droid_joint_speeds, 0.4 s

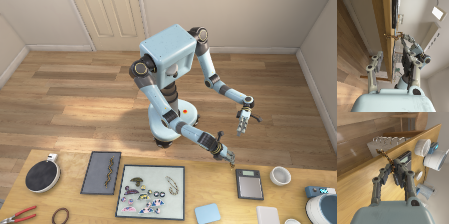R joints 58 1 74 24 -88 62, 745 -156 819, 53 39 -75, 63 41 66, 7. L joints 37 -1 77 -104 66 18, 662 29 780, 44 -89 -10, 5 -9 99, 50. Torso joints 249. Camera 849 -600 1840, -46 32 -83, 63 77 -6

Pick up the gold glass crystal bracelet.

[0.12, 0.17, -0.39, 0.24, 0.16, -0.05, 1.00, 0.00, 0.00, 0.00, 0.00, 0.00, 0.00, 0.52, 0.000]
